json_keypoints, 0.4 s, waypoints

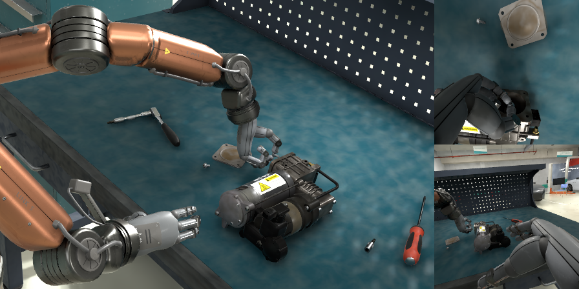R 503 -84 177, -4 86 -51, 97 15 18, 81, tips 13 -10 103, 18 89 104, 3 90 105, -11 90 102. L 691 285 68, 87 9 -48, 44 27 85, 2, tips 14 -26 90, 16 -45 92, 6 -37 59, -8 -35 52. Camera 592 -946 874, -1 84 -54, 99 8 9
{"right": {"points": [508.3, -187.3, 238.4, 454.0, -92.1, 168.2, 551.8, -76.5, 185.8], "thumb": [12.5, -10.3, 103.3], "index": [17.8, 89.0, 104.3], "middle": [3.3, 89.6, 105.3], "ring": [-10.6, 89.9, 102.2]}, "left": {"points": [586.5, 274.5, 125.2, 696.1, 288.1, 77.1, 686.4, 282.1, 58.3], "thumb": [14.2, -26.4, 90.1], "index": [15.6, -45.2, 91.7], "middle": [5.6, -36.8, 59.1], "ring": [-8.4, -34.7, 52.3]}}

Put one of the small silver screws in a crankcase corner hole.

{"right": {"points": [508.0, -187.0, 239.2, 453.8, -91.8, 169.0, 551.6, -76.2, 186.6]}, "left": {"points": [580.8, 267.5, 102.6, 697.4, 285.4, 78.3, 691.8, 283.8, 58.8], "thumb": [14.2, -27.6, 89.6], "index": [15.6, -43.8, 90.9], "middle": [5.5, -36.8, 58.9], "ring": [-8.4, -34.7, 52.2]}}
